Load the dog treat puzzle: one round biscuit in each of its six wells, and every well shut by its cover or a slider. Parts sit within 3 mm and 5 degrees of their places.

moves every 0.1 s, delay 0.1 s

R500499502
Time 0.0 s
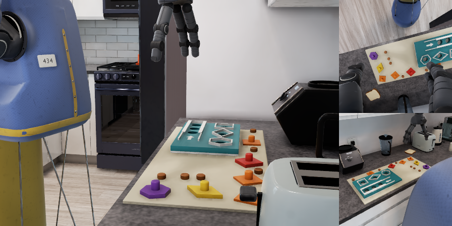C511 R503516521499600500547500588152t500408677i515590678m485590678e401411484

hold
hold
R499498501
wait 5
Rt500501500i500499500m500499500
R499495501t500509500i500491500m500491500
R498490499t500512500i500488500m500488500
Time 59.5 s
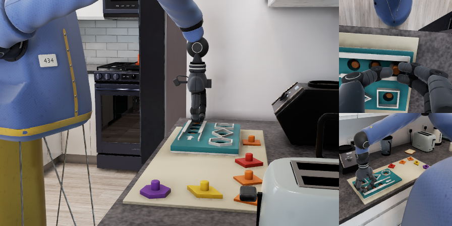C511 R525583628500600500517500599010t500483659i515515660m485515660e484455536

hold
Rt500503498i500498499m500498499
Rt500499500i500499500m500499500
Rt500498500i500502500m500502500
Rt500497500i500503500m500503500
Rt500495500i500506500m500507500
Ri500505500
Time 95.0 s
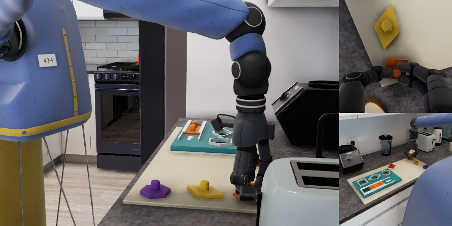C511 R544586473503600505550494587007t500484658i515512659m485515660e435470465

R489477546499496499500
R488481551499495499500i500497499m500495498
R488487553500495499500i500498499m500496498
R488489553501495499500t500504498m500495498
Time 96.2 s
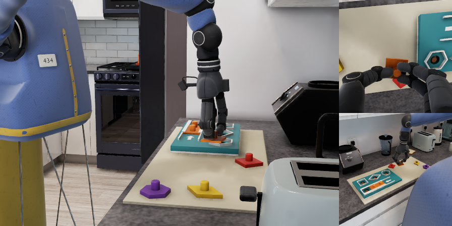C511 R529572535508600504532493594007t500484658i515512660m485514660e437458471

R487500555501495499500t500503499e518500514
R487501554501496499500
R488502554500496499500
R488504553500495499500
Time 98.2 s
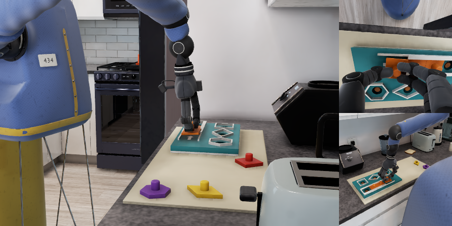C511 R517580585512599508514491599007t500484659i515512660m485514660e458459489

R499503501
R499503502m500495497
R498501502
R498501502500500502500t500503498
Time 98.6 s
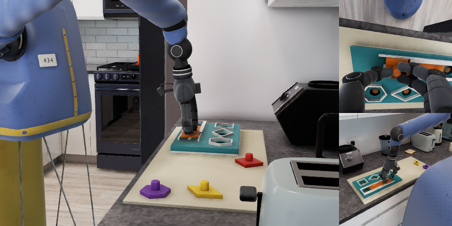C511 R516582585513599509509490599007t500484659i515512660m485514660e457461487

R499501501501500504500
R501502501501500507500
R501503501501500508500t500504498i500497499m500495497
Rt500505498
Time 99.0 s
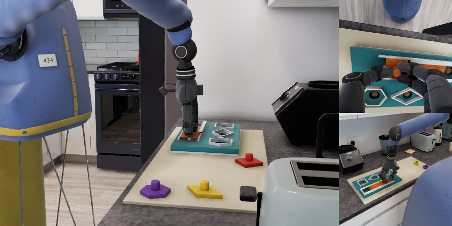C511 R517583585504599510510489599007t500484658i515512660m485514660e459463488

R500500501m500494497
hold
hold
R501499506t500504498
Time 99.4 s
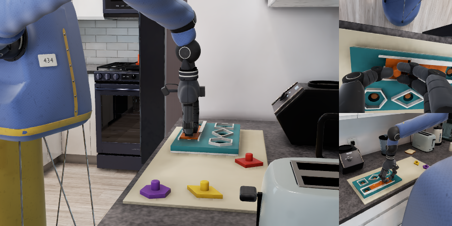C511 R517584584503599511511489599007t500484658i515512660m485514660e459463488

R502499512e506499507
R503499521m500495497e511499513
R504499527t500504499e515501518
R504499529e516503518
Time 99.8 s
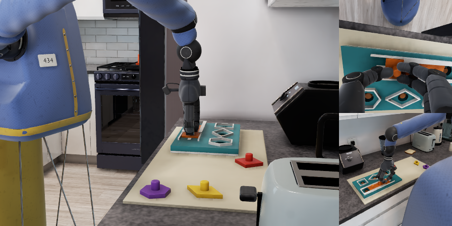C511 R518584590503599511511489599007t500484658i515512660m485514660e462463492

R504499527t500502499i500499499e514502516
R503499520m500496498
R501499513t500502499
R500499507t500503499
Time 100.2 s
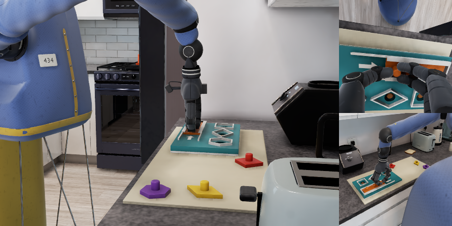C511 R519584600503599510511490599007t500484659i515512660m485514660e468463500

Ri500498499
hold
Rt500504499m500495497
Rt500503499m500496498
Rt500501500i500499500m500499500
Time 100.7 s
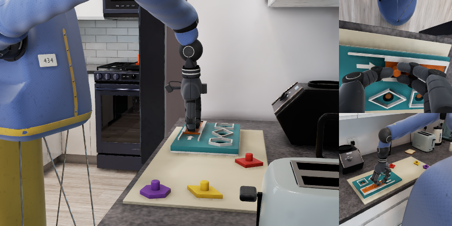C511 R519584600503599510511489599007t500484659i515512660m485514660e469463501

Rt500499500i500501500m500501500
Rt500498500i500503500m500502500
Rt500496500i500504500m500504500
Rt500496500i500505500m500505500
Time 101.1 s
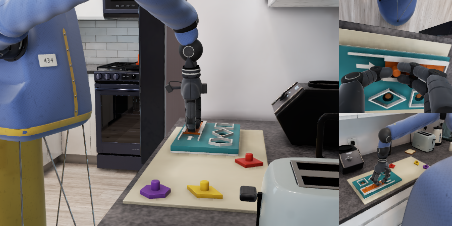C511 R519584601503599510511489599011t500481659i515514660m485516660e469463501

Rt500494500i500507500m500506500
Rt500497500i500505500m500504500
Rt500499500
hold
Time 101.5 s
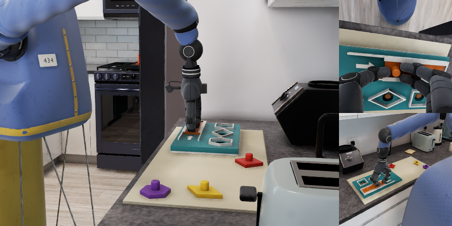C511 R519584601503599510511489599022t500477659i515521660m485521661e469463501

R499498501
R500492501
R499486499
R496483488
R493484474
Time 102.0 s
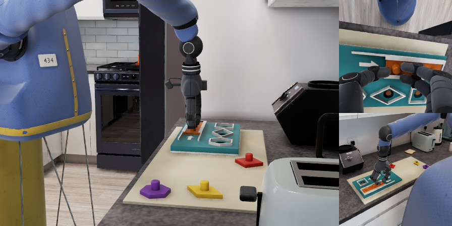C511 R519580600503599510511489599021t500477659i515521660m485521661e468461500

R491486460499501501500e473492471
R488489452e468492468
R488492450499501501500e466495466
R488494449e465498466
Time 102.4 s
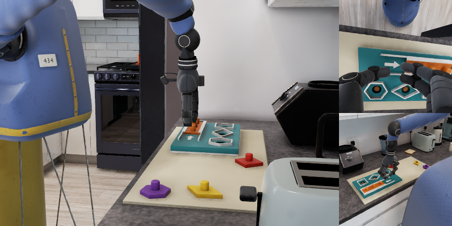C511 R515575579503599510512490599021t500477659i515521660m485521661e453457485

R488496449499501501500e465500468
R488496449e464501470
R488497449499501501500e464502472
R488497449498501500500e464502473
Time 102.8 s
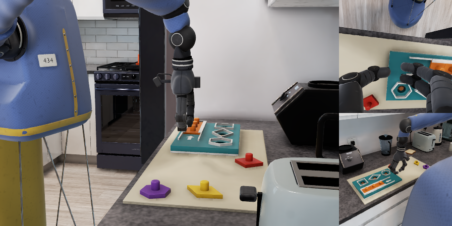C511 R510574559502600510513490599021t500477659i515521660m485521661e441457475

R488498449498501500500e464503475
R487499449e464503477
R487499450499501501500
R488499449
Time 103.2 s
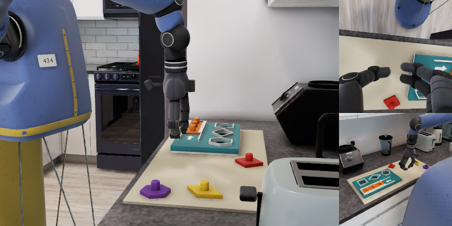C511 R505573537502600509514491599021t500477659i515521660m485521661e425457464

R488500449498501501500
R487501449e468504484
R487502450e468505485
R488502449498501500500e469506486
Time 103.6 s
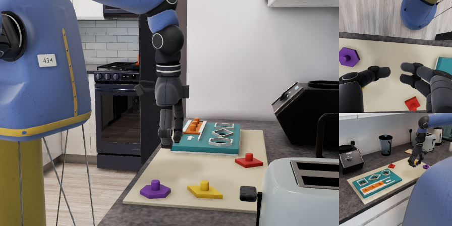C511 R500574515502600508515492599021t500477659i515521660m485521661e410460455

R488503449e472508488
R488504450e473508489
R488507452499501501500e476509490
R489509456498501501500
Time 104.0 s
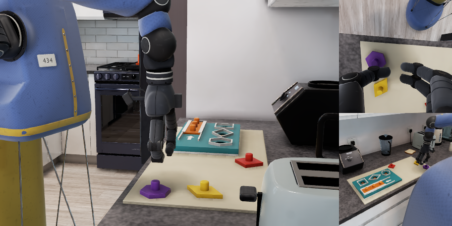C511 R495576493501600507516493598021t500477659i515521660m485521661e397462450

R492510469
R494511481
R497508492
R499504498
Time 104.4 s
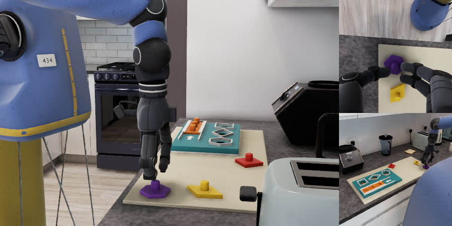C511 R492581480501600506517494598021t500477659i515521660m485521661e391466447

R500501501
hold
R500499502
hold
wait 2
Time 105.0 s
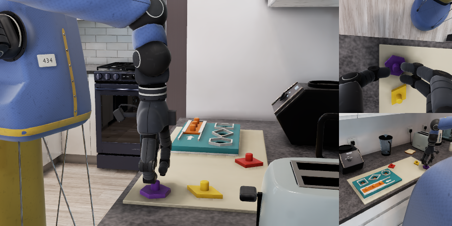C511 R492582480501600506517494598021t500477659i515521660m485521661e391467447

R501503502
R501508503
R501512503
R500512502
R500508501
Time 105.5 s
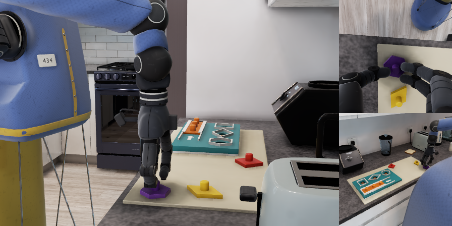C511 R493587480501600506517494598021t500477659i515521660m485521661e393470446

R500503501
hold
R499499502
hold
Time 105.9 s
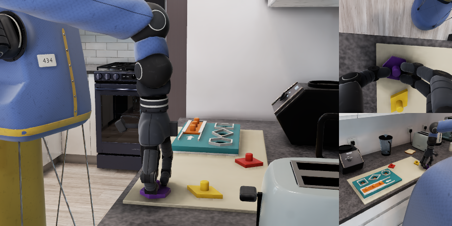C511 R493588480501600506517494598021t500477659i515521660m485521661e393470446

hold
Rt500506500i500496500m500495500
Ri500495500
Rt500506500i500495500m500494500
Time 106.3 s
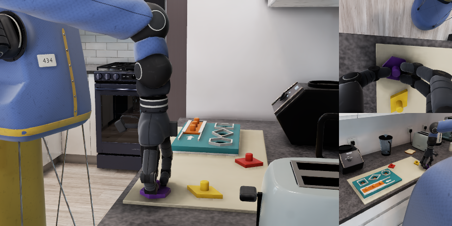C511 R493589480501600506517494598017t500480659i515519660m485519661e393470446

Rt500504500i500495500m500494500
Rt500503500i500496500
Rt500499499i500499499m500499499
Rt500501497i500498498m500499498
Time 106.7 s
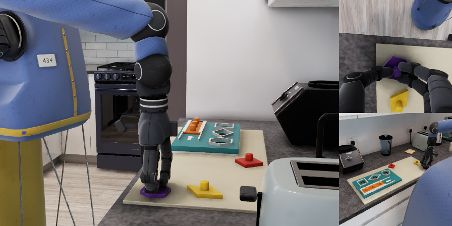C511 R493588480501600506517494598009t500484659i515515661m485514661e393470446

Rt500504496i500496497m500497497
R500497502
R502491505t500505498i500495498m500496498e500495501
R505484511e504491503
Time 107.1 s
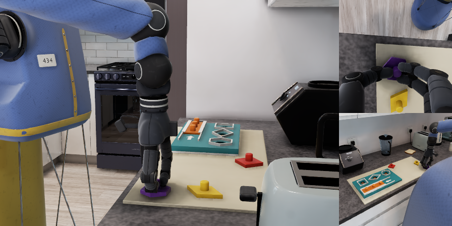C511 R493588480501600506517494598008t500484657i515515659m485514659e393470446

R512479524500499499500e512490506
R519478537500498499500e522488510
R524481546500497498500e529490512
R526486549500497498500e533492514
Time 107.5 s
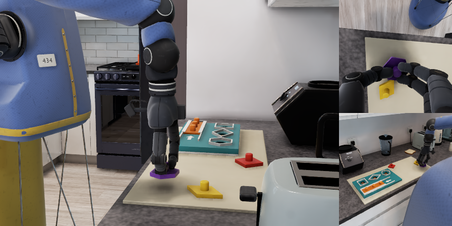C511 R499580491502600506515494599007t500484657i515514660m485513659e398465449

R526490550500497498500e535494515
R525491550500497498500e535495516
R526492550500496498500e536496517
R526494550500496498500e537497519
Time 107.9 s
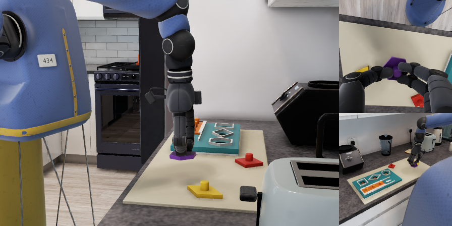C511 R510576512504600505510495599007t500484657i515514660m485513659e413461456

R526495551500497498500e537498520
R526495551501497498500e537498522
R526496550501497498500e536500522
R526498550500497498500e536500524
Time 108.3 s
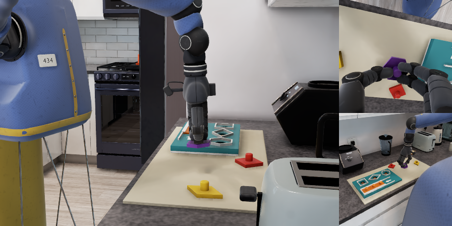C511 R522575533506600505505494600007t500484657i515514660m485513659e430458466

R525499550500497498500e537503526
R526499551500497498500e536503527
R525501548501497497500e533504526
R522503545
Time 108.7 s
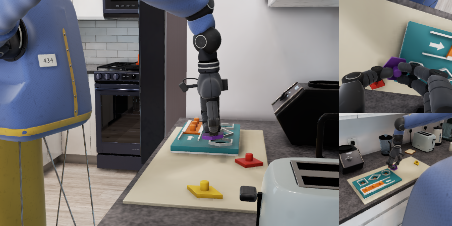C511 R533575554508600505501495600007t500484657i515514660m485513659e446458478

R517504535500499498500
R512506524500499499500
R506505512
R502504505
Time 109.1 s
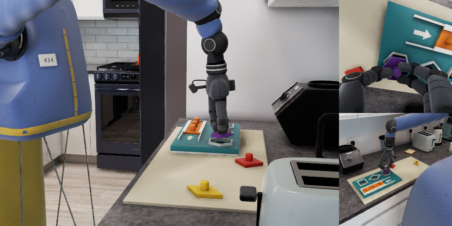C511 R540578567510599506499494600007t500484657i515514660m485513659e457460488

R499502501
hold
hold
hold
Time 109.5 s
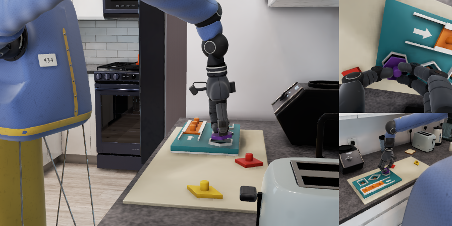C511 R540579567510599506498494600007t500484657i515514660m485513659e458461488

Ri500494497m500497499
hold
hold
hold
R499501500502503501500
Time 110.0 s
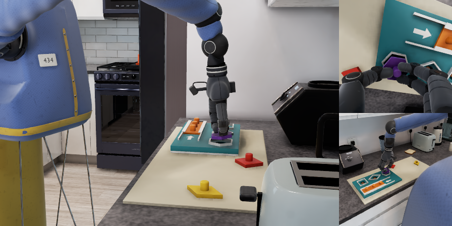C511 R540579567510599506498494600007t500484658i515514660m485513659e458461488

R498503500504505502500
R499504500
R499503501
R498502502
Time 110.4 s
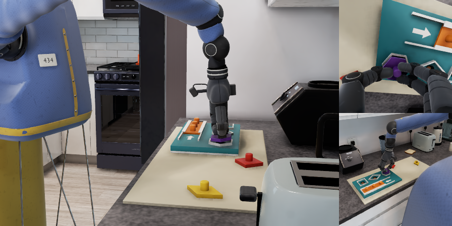C511 R539581566509599510503490599007t500484658i515514660m485513659e457464486

R497501503
R498501502500500502500
R499502501501500504500
R501504501501500507500e509503509
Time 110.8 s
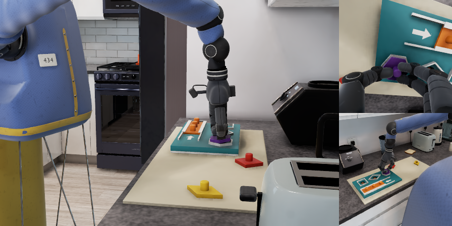C511 R539581567507599510503490599007t500484658i515514659m485513659e458464486

R502504501501500508500e511503511
R501502501e508504507
Re503502502
R499499501500500500500
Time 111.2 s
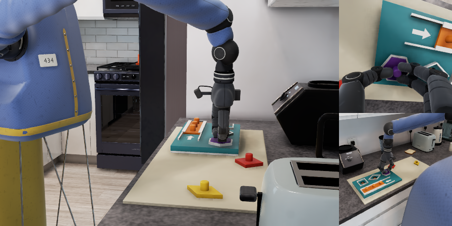C511 R539583567499599511504489599007t500484658i515514659m485513659e461465489

hold
Rt500503499i500495498m500498500
Rt500501500i500498499m500499500
Rt500499500i500501500m500501500
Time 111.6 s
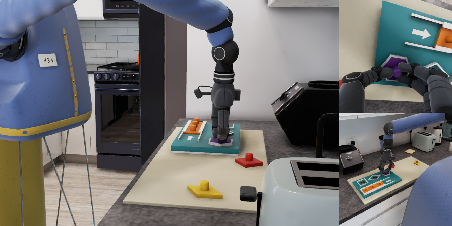C511 R539583567499599511504489599007t500484658i515514660m485513660e461465489

Rt500498500i500502500m500502500
Rt500496500i500504500m500504500
Rt500495500i500504500m500505500
Ri500505500m500507500
Rm500505500
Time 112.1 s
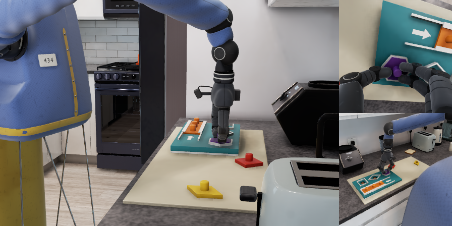C511 R539583567499599511504489599016t500479658i515518660m485518660e461465489

hold
Rt500499501
R500498501m500499500
R500491501m500499500
R499483499
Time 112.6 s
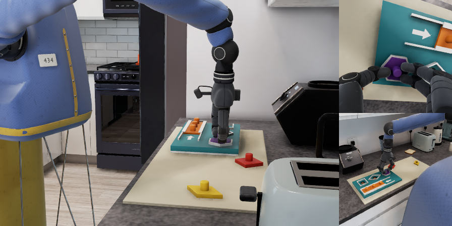C511 R539583567499599511504489599021t500477659i515521660m485521660e461465489

R496477487
R492475472499500500500
R490477458e474486481
R488484452499500500500e472489479
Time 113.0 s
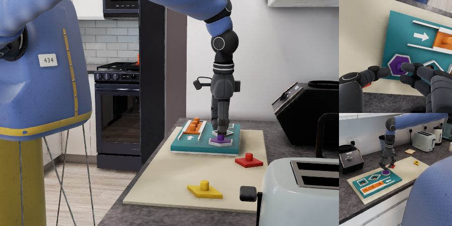C511 R538575561499599511504489599021t500477659i515521660m485521660e456460486

R488489449e472494478
R488492449498500500500e473497478
R488494448e473499479
R488496448e474500480
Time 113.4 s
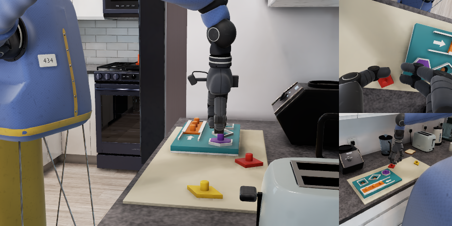C511 R533570536499600510504491599021t500477659i515521660m485521660e440456474

R487498448498500500500e474501481
R488500449e476502483
R488502449e477504484
R488503448498500500500e477505484
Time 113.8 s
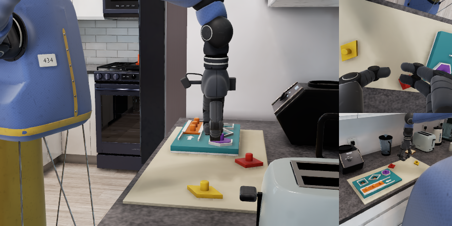C511 R528570516500600508504492600021t500477659i515521660m485521660e431456468

R488505448e479506485
R488508450498500500500e481508486
R488513453e483510487
R490517458498500500500e487512489
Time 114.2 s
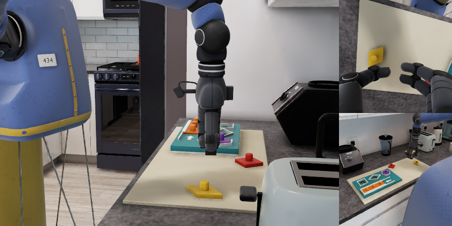C511 R524572494500600507504493600021t500477659i515521660m485521660e421458461

R493518471e493512492
R496517485
R498511495
R499506500
